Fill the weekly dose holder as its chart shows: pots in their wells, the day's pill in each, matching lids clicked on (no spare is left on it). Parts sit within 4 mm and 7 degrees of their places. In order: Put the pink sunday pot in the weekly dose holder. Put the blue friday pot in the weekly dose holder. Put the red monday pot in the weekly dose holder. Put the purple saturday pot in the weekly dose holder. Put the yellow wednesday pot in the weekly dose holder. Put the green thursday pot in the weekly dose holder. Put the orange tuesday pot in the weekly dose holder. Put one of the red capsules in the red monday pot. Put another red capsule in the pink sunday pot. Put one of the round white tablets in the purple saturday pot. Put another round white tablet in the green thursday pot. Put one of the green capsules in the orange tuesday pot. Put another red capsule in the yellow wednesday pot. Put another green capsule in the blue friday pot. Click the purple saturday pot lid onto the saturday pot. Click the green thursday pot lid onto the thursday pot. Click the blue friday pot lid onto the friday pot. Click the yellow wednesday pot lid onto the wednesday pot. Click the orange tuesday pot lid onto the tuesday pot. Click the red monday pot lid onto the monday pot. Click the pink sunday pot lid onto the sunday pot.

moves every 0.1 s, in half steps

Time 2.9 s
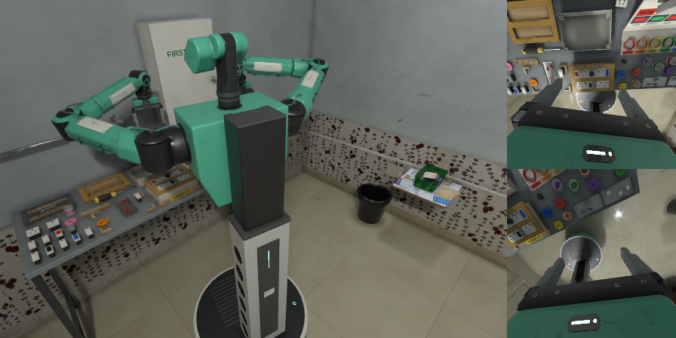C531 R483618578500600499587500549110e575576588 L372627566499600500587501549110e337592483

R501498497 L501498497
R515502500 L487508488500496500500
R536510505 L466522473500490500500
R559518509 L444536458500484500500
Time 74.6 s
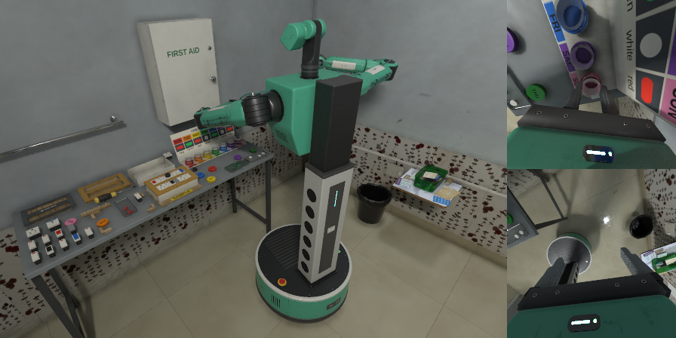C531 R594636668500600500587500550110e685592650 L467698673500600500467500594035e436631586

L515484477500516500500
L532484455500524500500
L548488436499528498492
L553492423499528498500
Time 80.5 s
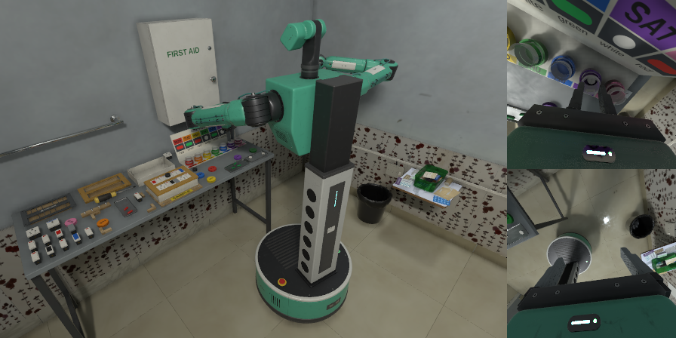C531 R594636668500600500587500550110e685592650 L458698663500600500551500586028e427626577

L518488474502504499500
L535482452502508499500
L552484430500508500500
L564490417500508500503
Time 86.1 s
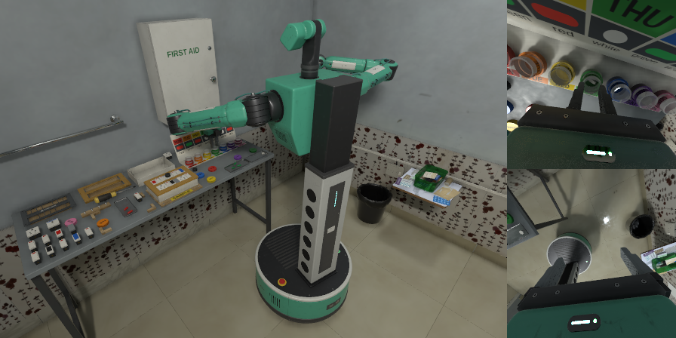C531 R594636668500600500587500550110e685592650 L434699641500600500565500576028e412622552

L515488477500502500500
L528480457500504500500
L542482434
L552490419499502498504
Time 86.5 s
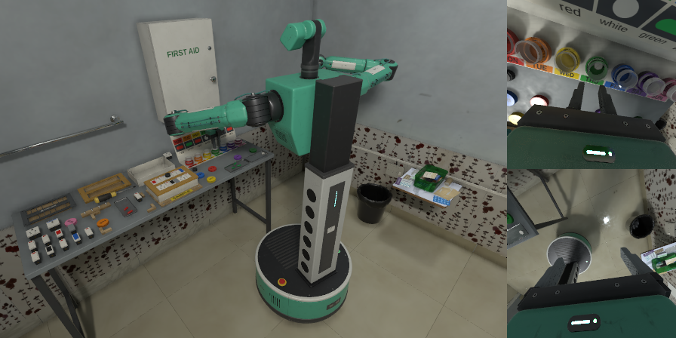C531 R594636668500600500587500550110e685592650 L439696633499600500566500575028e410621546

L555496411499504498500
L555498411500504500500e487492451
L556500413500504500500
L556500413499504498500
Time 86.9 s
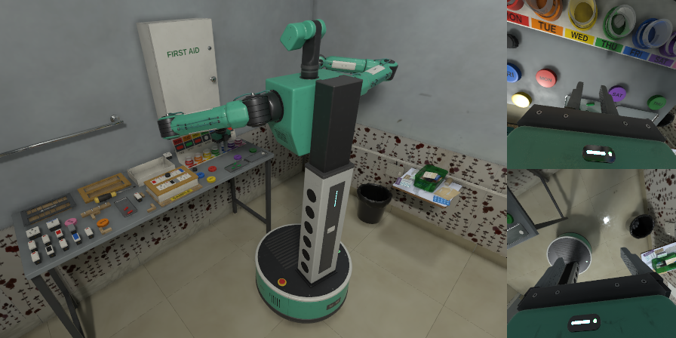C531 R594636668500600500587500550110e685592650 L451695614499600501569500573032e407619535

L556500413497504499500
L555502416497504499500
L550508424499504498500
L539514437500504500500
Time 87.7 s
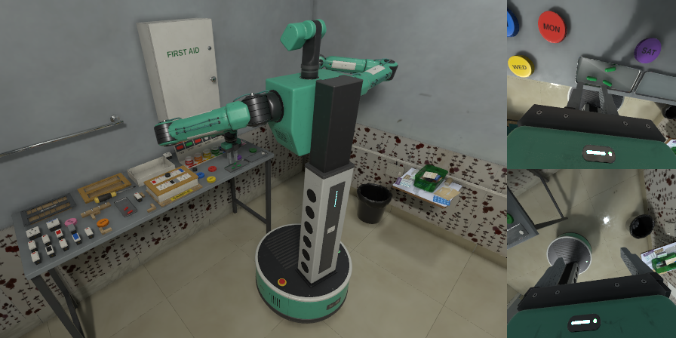C531 R594636668500600500587500550110e685592650 L466699592500600500571500570032e407622524

hold
L499526498
L499552498
L500556500
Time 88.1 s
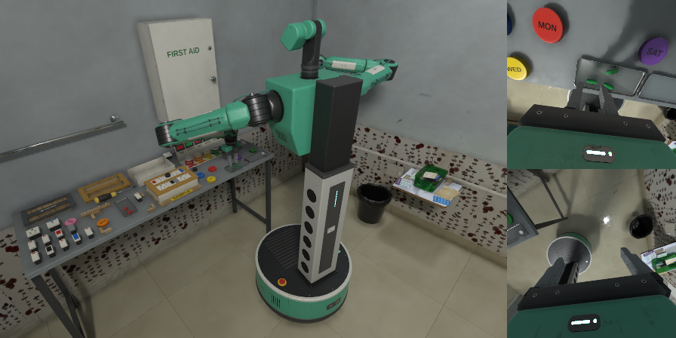C531 R594636668500600500587500550110e685592650 L466704592500600500571500570032e407625525

L500544500
L501524497
hold
L499500498500498500490
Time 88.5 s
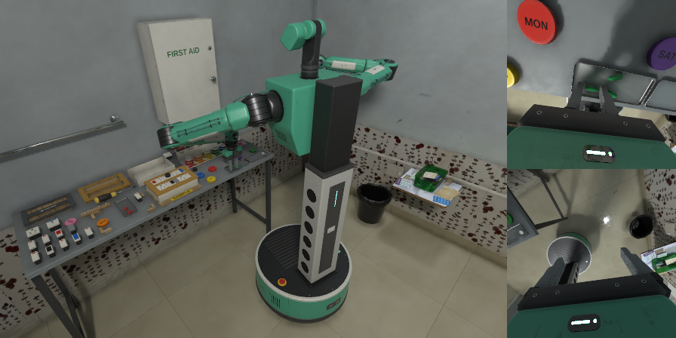C531 R594636668500600500587500550110e685592650 L466710592500600500571500570032e408627525

hold
hold
hold
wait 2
L494472502
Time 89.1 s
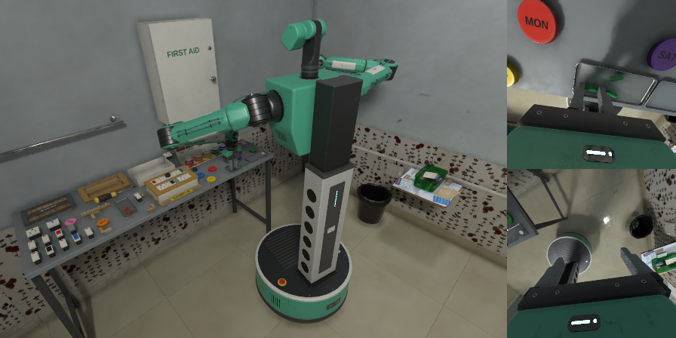C531 R594636668500600500587500550110e685592650 L466710592500600499571500571025e408627525

L485446506e490468496
L464436517500498500500
L442440527500494500500
L424458537499492498500
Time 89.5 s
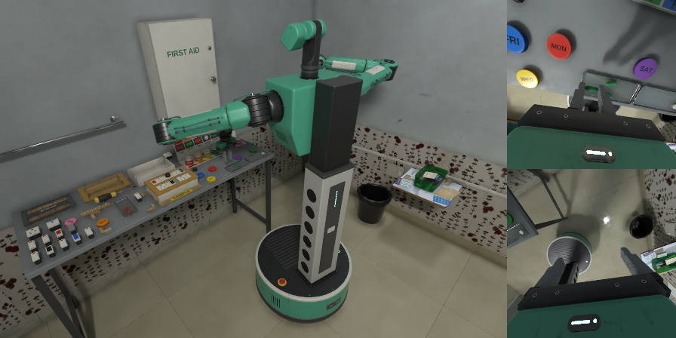C531 R594636668500600500587500550110e685592650 L457697597500600500569500573025e406620523

L414478543500492500500
L408492545502492499500
L410498544502492499500
L410498544501492502500
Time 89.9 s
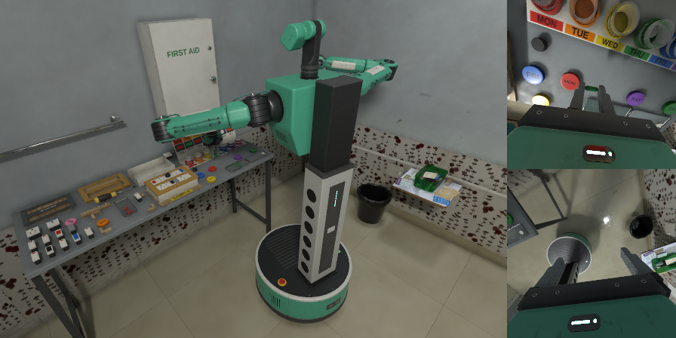C531 R594636668500600500587500550110e685592650 L437696607501600500564499577025e405617522

L410500544501492502500
L410500544501494502500e501496523
L411502542501494502500e501494530
L420508538501492502500
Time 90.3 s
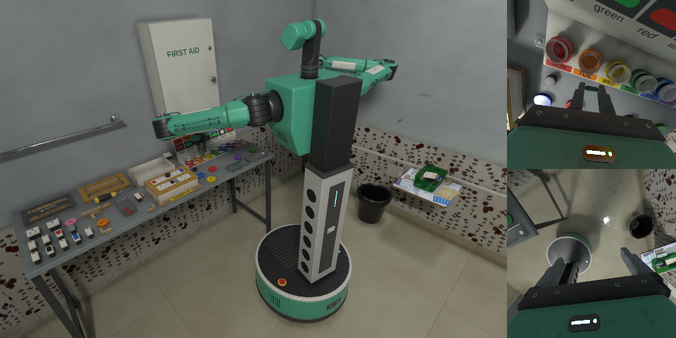C531 R594636668500600500587500550110e685592650 L417696616501600500560500580025e405616526

L435514532503492501500
L462512517
L487506505
hold
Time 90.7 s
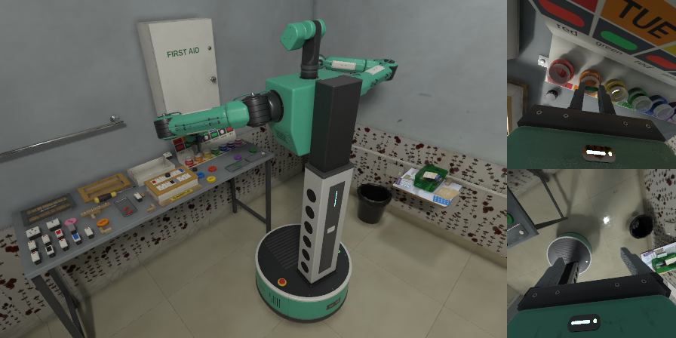C531 R594636668500600500587500550110e685592650 L410699620500600501558499581025e406617530

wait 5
L502498499
hold
hold
hold
L502498495
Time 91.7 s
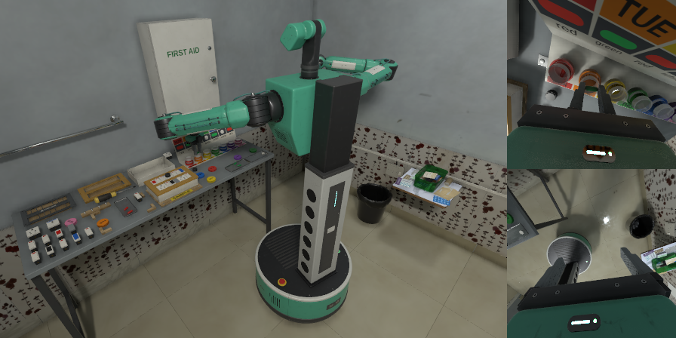C531 R594636668500600500587500550110e685592650 L410699620500600501558499581025e406617530

L501498491500500500510
L499498492500500500509
hold
L502500499
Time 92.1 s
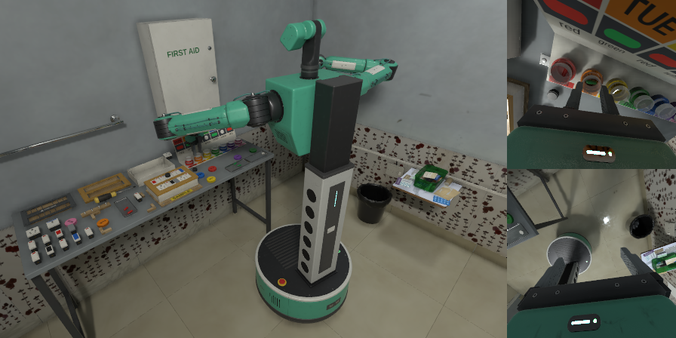C531 R594636668500600500587500550110e685592650 L410699619500600500558499581034e406617529

L501496497500498500500
L495480487500494500500
L484464472500486500500
L470466447500476500500
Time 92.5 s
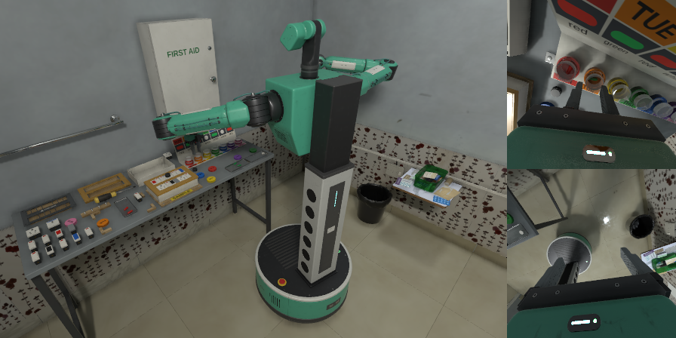C531 R594636668500600500587500550110e685592650 L409695616500600500554500584034e405615526

L457476425500468500485
L449486410500466500500
L448492407500466500500
L448496407500464500500
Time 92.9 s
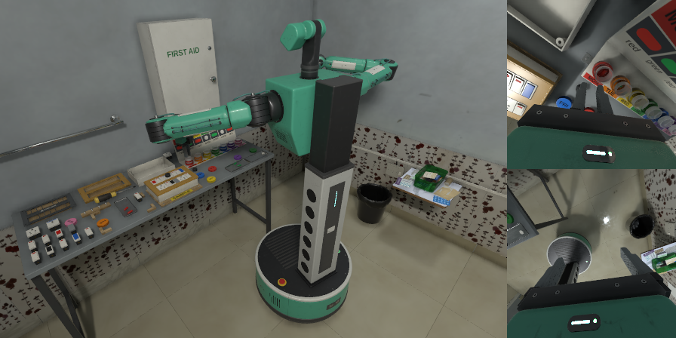C531 R594636668500600500587500550110e685592650 L399692598500600501531499595019e405611508

L449498409497462499500
L449500409497462499500
L449500409500462500500
L448498407501462502500
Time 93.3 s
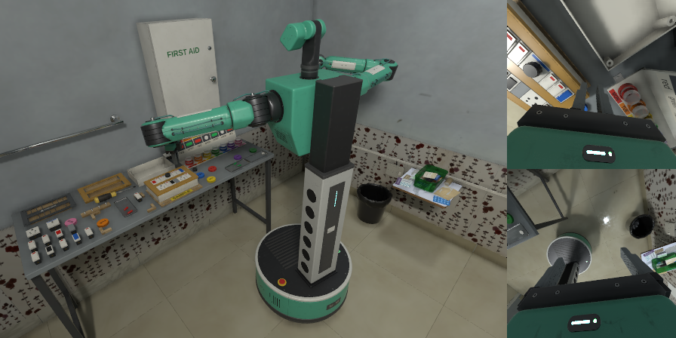C531 R594636668500600500587500550110e685592650 L387692578501600500503500600019e408607492

L449496409500464500500
L449498409500464500500
L449500409498462501500
L449498409498462501500
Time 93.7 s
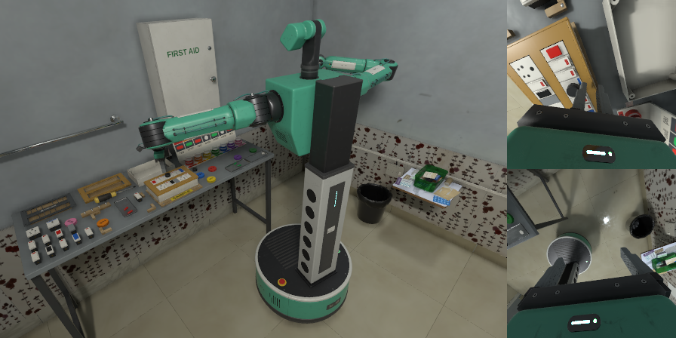C531 R594636668500600500587500550110e685592650 L376692558500600500475500597019e412602479

L449498409500462500500
L449498409500462500500
L451498410498462501500
L449498409498462501500
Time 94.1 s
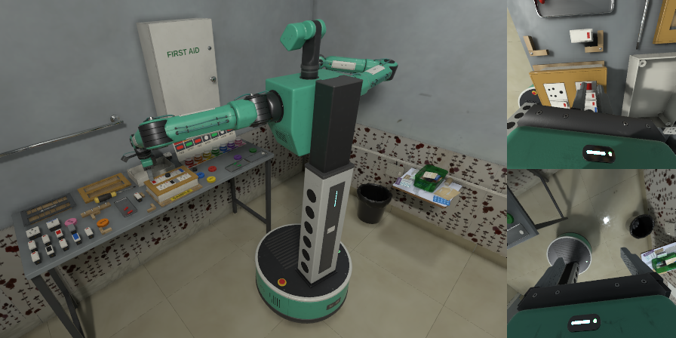C531 R594636668500600500587500550110e685592650 L365692538500600500449500586019e416598471

L449496409500464500500
L448498407500464500500
L448500407501464502500
L449504410501464502500
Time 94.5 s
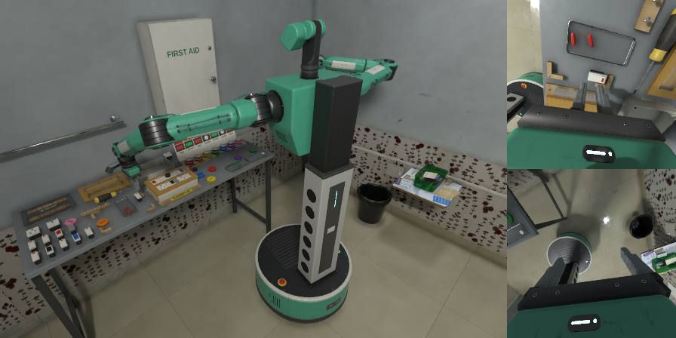C531 R594636668500600500587500550110e685592650 L353692518500600500427500568019e419595466

L453512415498466501500
L463524435498472501500
L476532456500478500500
L489524477
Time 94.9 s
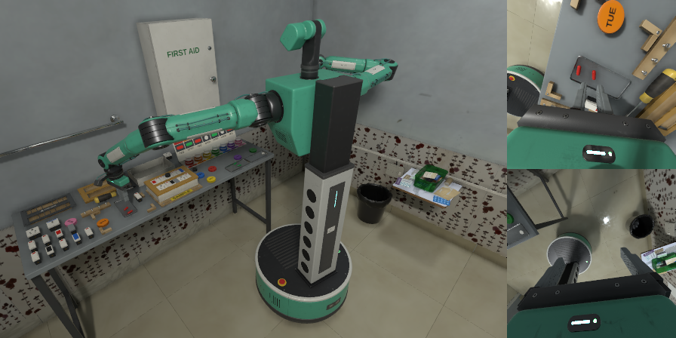C531 R594636668500600500587500550110e685592650 L345697504501600500414500551019e418596468

L499510492
L504502499
hold
hold
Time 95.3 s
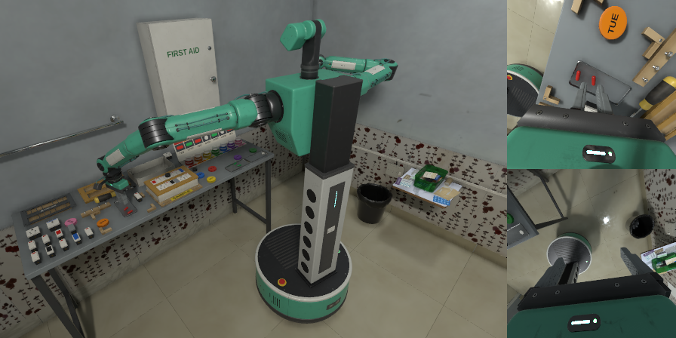C531 R594636668500600500587500550110e685592650 L345699503500600500414500550019e417597468

hold
hold
L503496501
L503496503
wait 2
L502496499
hold
L502498499500498500500
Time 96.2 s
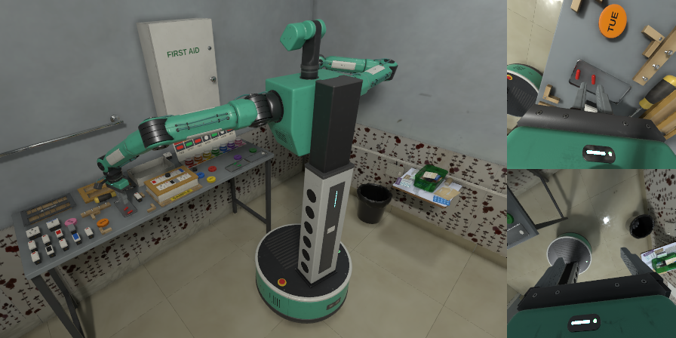C531 R594636668500600500587500550110e685592650 L345698503500600500414500550019e417597468

L500502500500488500500
L498510501498480501500
L498526501499476503500
L498540501501478502500
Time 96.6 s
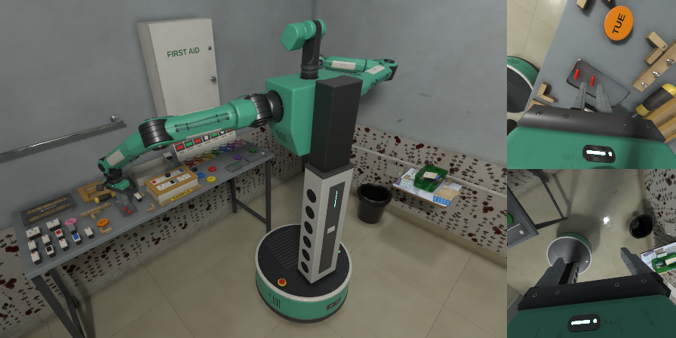C531 R594636668500600500587500550110e685592650 L344702504500600499408500539019e416598470

L500544500
L502540499500496500500
L502522499
L501506497
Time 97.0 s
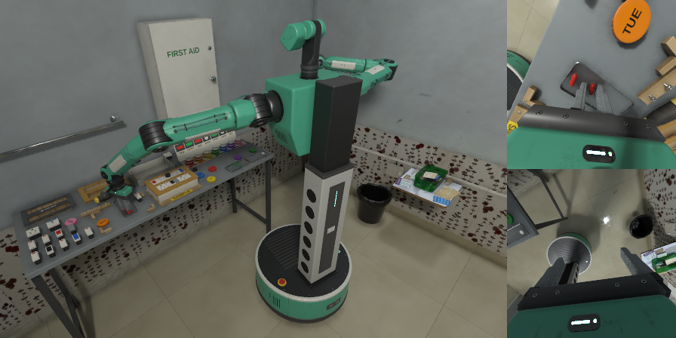C531 R594636668500600500587500550110e685592650 L344710504500600500406500534019e414602474

L501498497
L502498499500500500489
hold
hold
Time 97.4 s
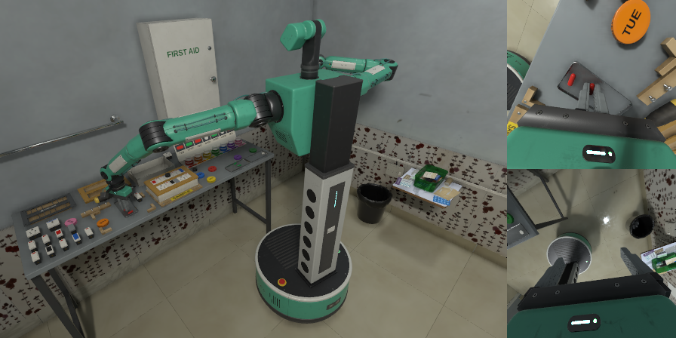C531 R594636668500600500587500550110e685592650 L344710504500600500406500534009e414602474

hold
hold
L502498499500500500497
L502498499500500500507
hold
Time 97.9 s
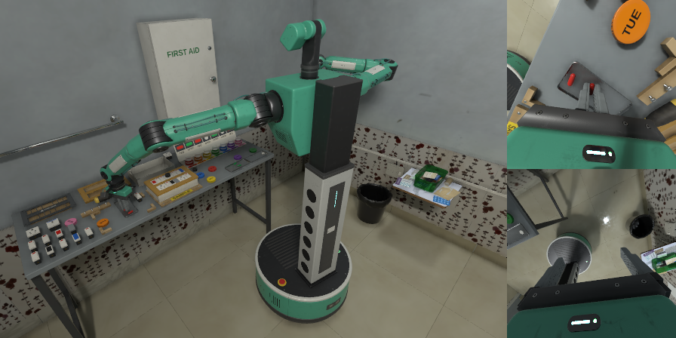C531 R594636668500600500587500550110e685592650 L344710504500600500406500534009e414602474

hold
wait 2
L504466505
L509434512
L522418528501506502500
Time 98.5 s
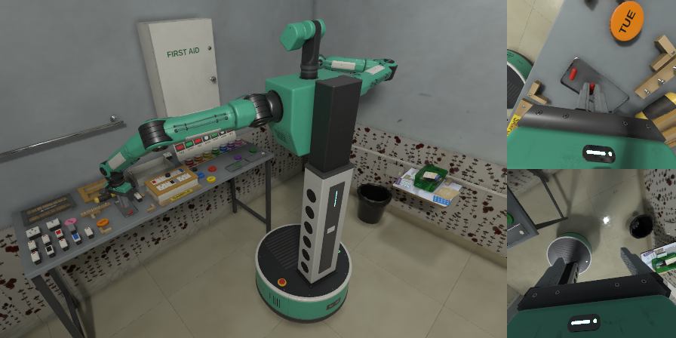C531 R593636668500600500587500550110e685592650 L344704505500600499406500534009e416599471

L538420552500510500500
L548442573500516500500
L556468587500520500500
L560488592501520497500
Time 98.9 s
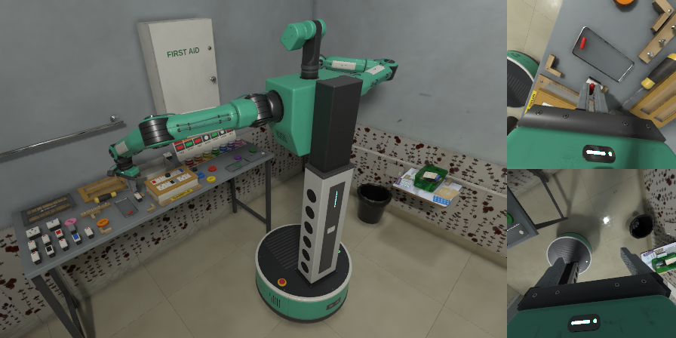C531 R594636668500600500587500550110e685592650 L354691520499600499410499544009e418595467

L560496592501518497500
L560498592500518500500
L563498593500520500500
L563498593500520500500
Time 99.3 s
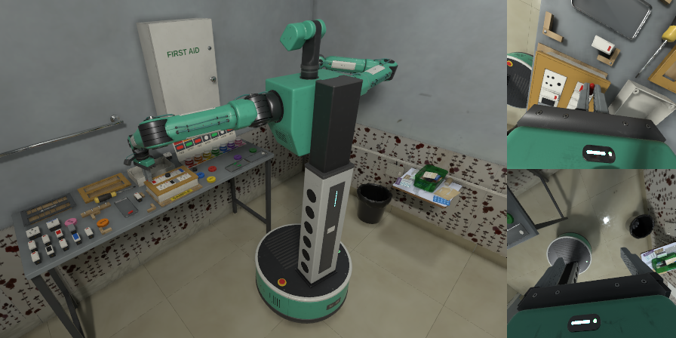C531 R594636668500600500587500550110e685592650 L366691540500600499417500556009e416598471

L561498594502518499500
L561498594502518499500
L560498592500518500500
L560498592500520500500e477524556
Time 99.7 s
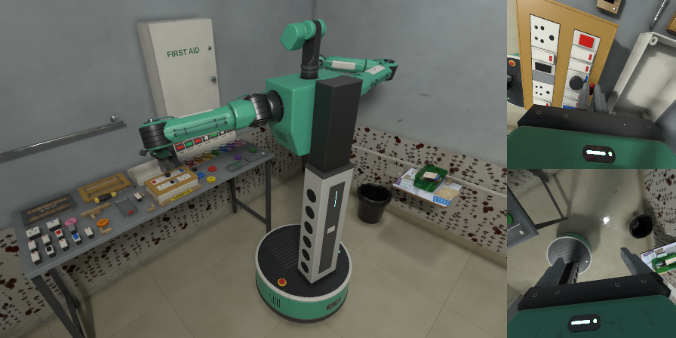C531 R594636668500600500587500550110e685592650 L379691561500600500426500567009e412604480

L560498592500520500500
L558496593502518499500
L562498591500518500500
L560498592500518500500
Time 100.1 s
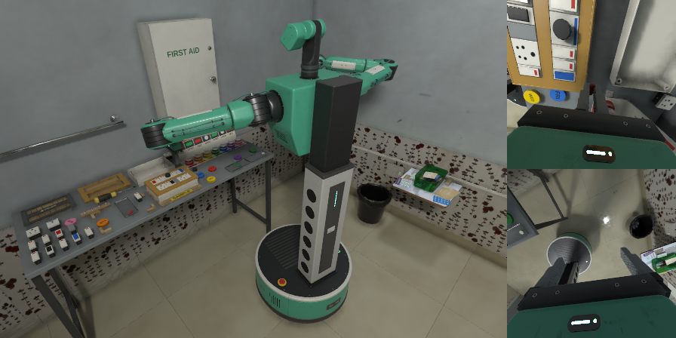C531 R594636668500600500587500550110e685592650 L392691581500600500436500577009e408609493

L560498592500520500500
L558498593502520499500
L560498592502518499500
L560498592500518500500
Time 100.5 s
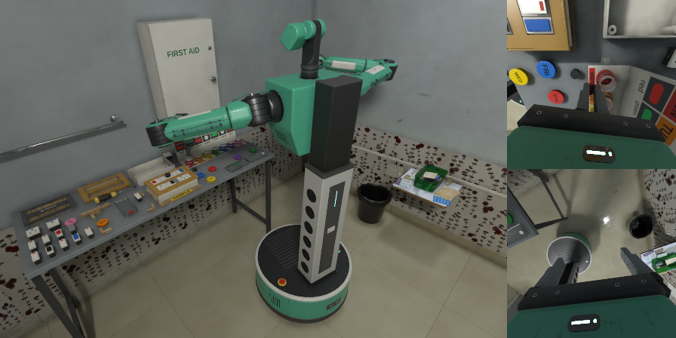C531 R594636668500600500587500550110e685592650 L404691602500600500448500585009e405616511

L560500592501518502500
L560502592503518501500e506518597
L557508589502516499500
L549522575500516500500
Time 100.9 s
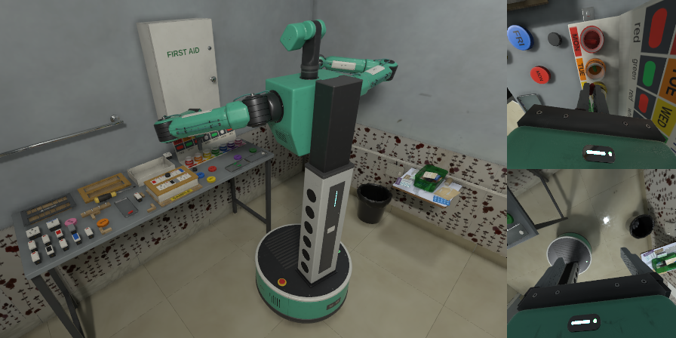C531 R594636668500600500587500550110e685592650 L417692622500600500459500591009e407620531

L537536556500514500500
L520530529
L507512508
L501502497
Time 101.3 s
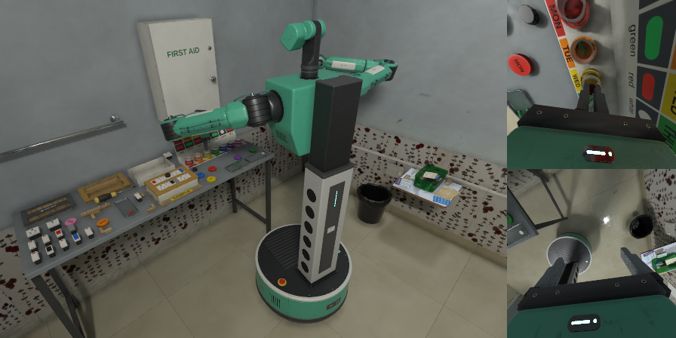C531 R594636668500600500587500550110e685592650 L422698630500600500465500594009e409624540

hold
L499498498
hold
hold
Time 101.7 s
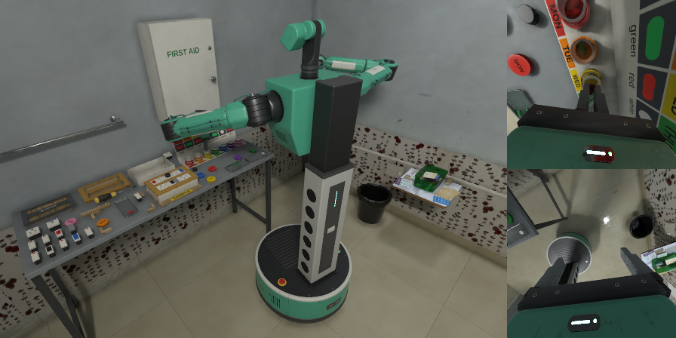C531 R594636668500600500587500550110e685592650 L422698630500600500465500594009e409624540

hold
L499498496
hold
L499500496
hold
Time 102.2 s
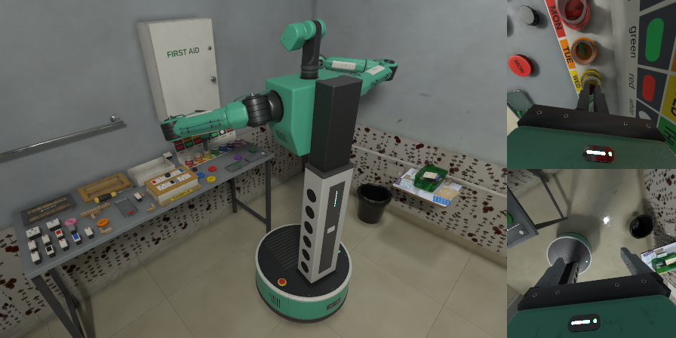C531 R594636668500600500587500550110e685592650 L421698630500600500465500594009e409624539

hold
hold
L501498497500500500510
L501498497500500500509
hold
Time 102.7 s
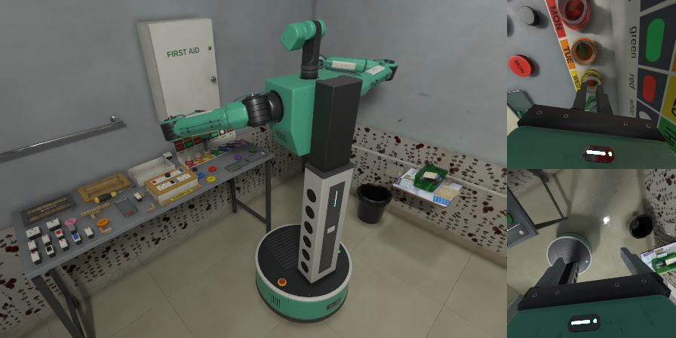C531 R594636668500600500587500550110e685592650 L422698630500600500465500594018e409624539

hold
L503494497500506500500
L510490494500514500500
L521486487500524500500
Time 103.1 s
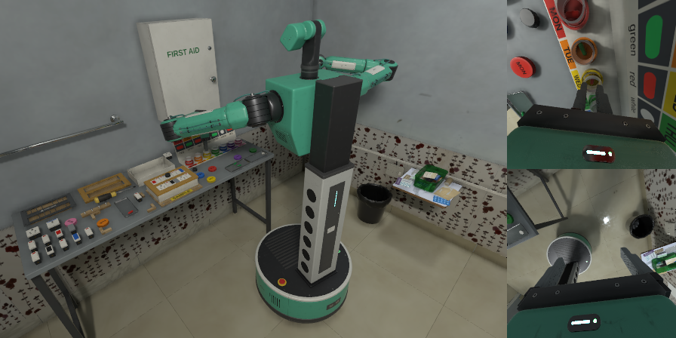C531 R594636668500600500587500550110e685592650 L422697629500600500470500595018e409624539

L532486479500530500500
L544490470500534500518
L555494461500536500500
L563496458500536500500
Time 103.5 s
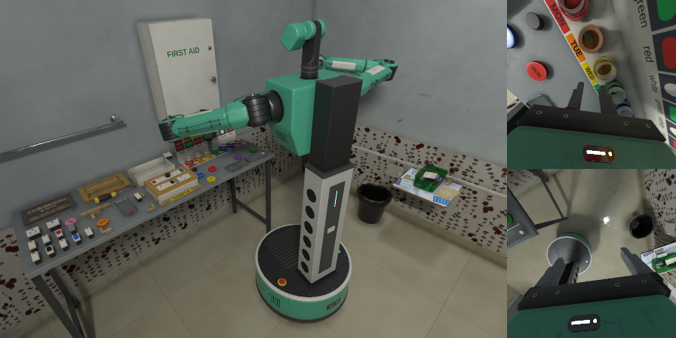C531 R594636668500600500587500550110e685592650 L432695624500600500494500600036e408622535

L567496456500536500500
L564498460500536500500
L556500463500536500500
L552500464499536498500
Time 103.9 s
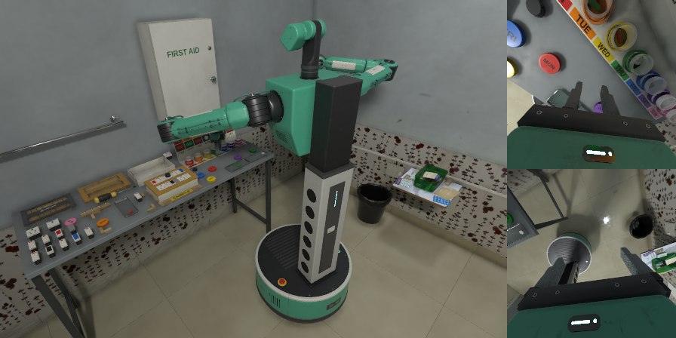C531 R594636668500600500587500550110e685592650 L445695616499600500521500598036e407623532

L551498467499536498500
L555498465500536500500
L558500462500536500500
L561500459500536500500
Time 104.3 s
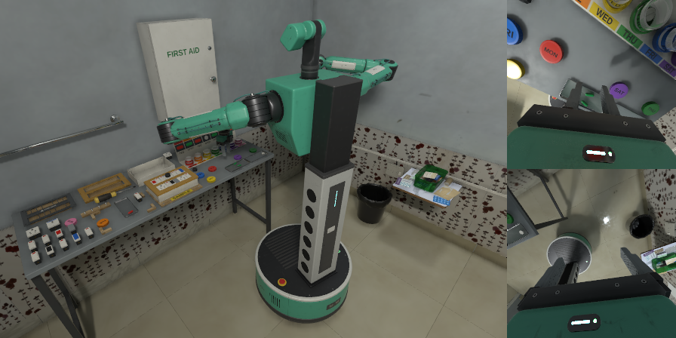C531 R594636668500600500587500550110e685592650 L457695608499600500547500588036e408623531

L565500457500534500500e501500508
L562504460499534498500
L551506467499536498500
L539510474500534500500
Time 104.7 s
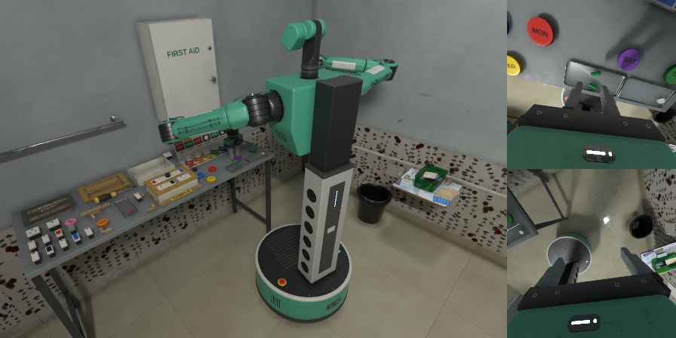C531 R594636668500600500587500550110e685592650 L470696600500600500569500573036e408624533

L529512480500530500500
L518512486500520500500
L508508493500510500500
hold
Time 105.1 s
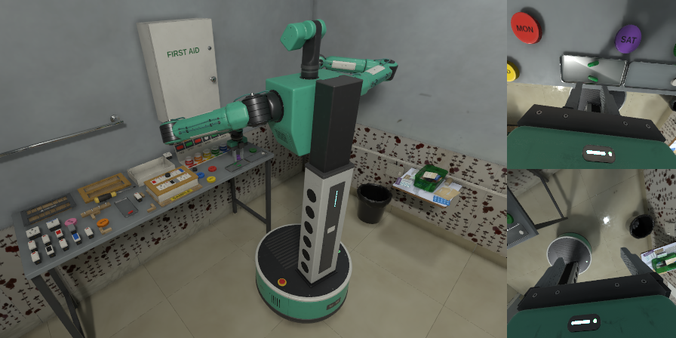C531 R594636668500600500587500550110e685592650 L474699598499600500579500561036e409626534

hold
L499500498
hold
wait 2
L503524501499498498500
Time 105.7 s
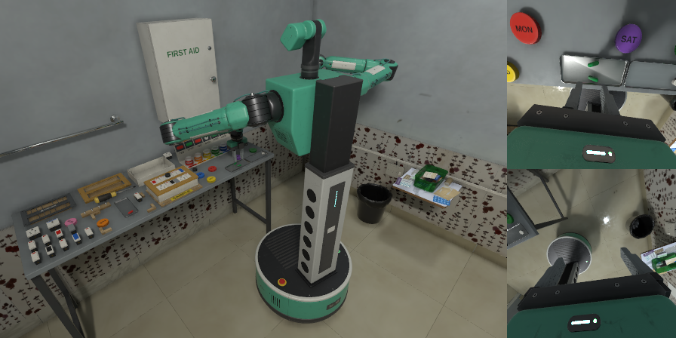C531 R594636668500600500587500550110e685592650 L474699598500600500579500561036e409626534

L504550505
L501554504
L501540502
L499522498
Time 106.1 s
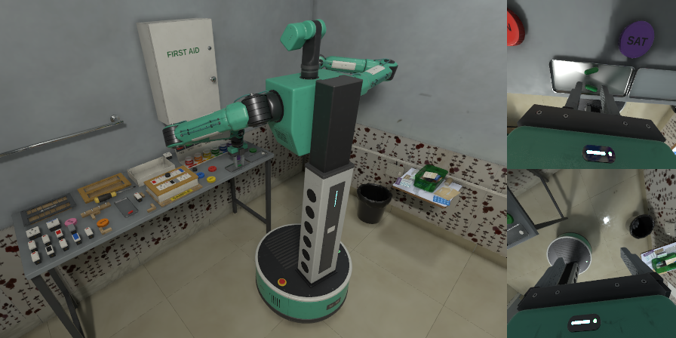C531 R594636668500600500587500550110e685592650 L474710599500600499579500561036e411631536

hold
hold
L502498499502500499487
hold
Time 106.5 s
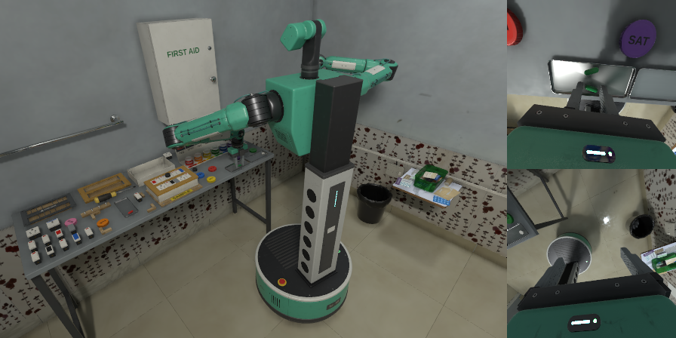C531 R594636668500600500587500550110e685592650 L474710599501600500579500561026e411631535

L499500498500500500500
hold
hold
L501500497500500500497
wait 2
L497472503
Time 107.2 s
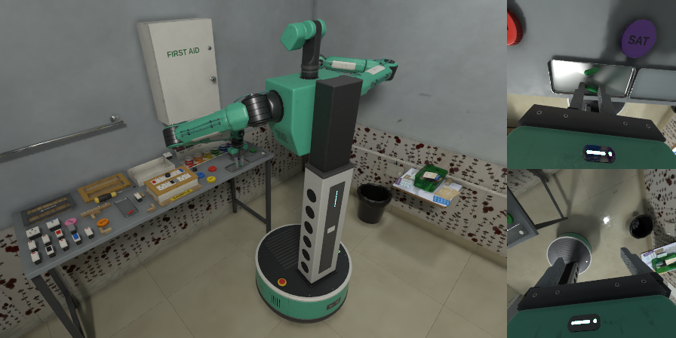C531 R594636668500600500587500550110e685592650 L474710599501600500579500561026e411631535

L494446511
L481436533
L468440556
L460458574
